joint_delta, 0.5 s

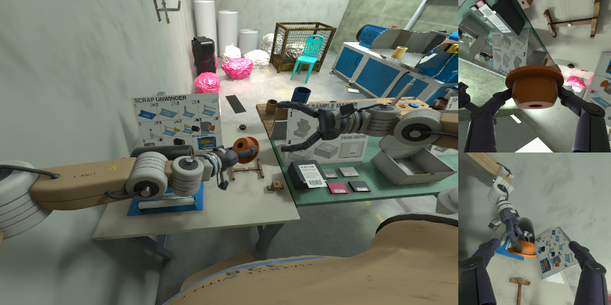R joints 55 98 -77 118 5 44 139, 361 -301 355, 42 90 -13, 84 -33 44, 118, tips 0 -67 146, 0 67 147. L joints 80 0 -101 96 -9 -38 32, 406 -201 257, 46 -80 -38, 66 59 -46, 66, tips 0 42 146, 0 -40 146. Torso joints 554. Base. Head -21 47. Camera 91 -32 623, 63 -24 -74, -36 -93 0

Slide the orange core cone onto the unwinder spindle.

R401387366438713495452500i500500500 L486477512556569402509486t500470493i500543486 B500500500 E500500
